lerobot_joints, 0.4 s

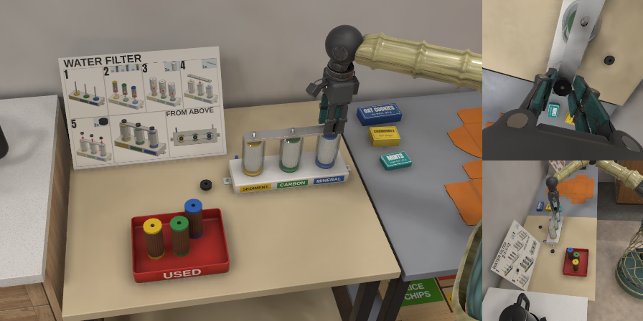R joints 144 76 37 99 102 89 -32, 650 -611 178, -1 0 -100, 76 -66 -1, 34. Torso joints 563. Camera 135 426 1132, 44 -57 -70, -78 -63 2
{"j1.pos": 143.7, "j2.pos": 75.7, "j3.pos": 37.5, "j4.pos": 98.9, "j5.pos": 101.5, "j6.pos": 88.9, "j7.pos": -31.7, "grip.pos": 30, "t1.pos": 562.7}

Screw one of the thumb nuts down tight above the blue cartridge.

{"j1.pos": 143.9, "j2.pos": 75.8, "j3.pos": 37.6, "j4.pos": 99.1, "j5.pos": 101.5, "j6.pos": 88.8, "j7.pos": -31.6, "grip.pos": 16, "t1.pos": 562.7}
